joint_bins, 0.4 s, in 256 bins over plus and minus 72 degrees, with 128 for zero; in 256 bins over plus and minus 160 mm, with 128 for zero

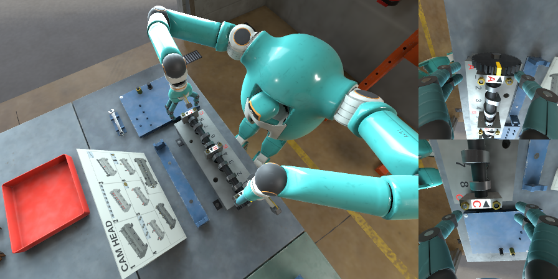R joints 81 83 -49 128 105 -98 80, 352 -256 158, 0 0 -100, 97 -26 0, 95, tips 0 -56 146, 12 56 147, -12 55 146. L joints 126 64 -105 108 -64 73 46, 434 156 158, 0 -1 -100, 97 -25 0, 95, tips 0 56 146, 12 -56 147, -12 -55 146. Torso joints 471. Base. Camera 597 123 822, -29 -29 -91, -68 73 -1

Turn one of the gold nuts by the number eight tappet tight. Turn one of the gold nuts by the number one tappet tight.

134 115 125 125 126 125 138 193 128 128 128 128 128 128 128 128 128 129 120 131 129 129 127 137 191 128 128 128 128 128 128 128 128 128 128 128 128 128
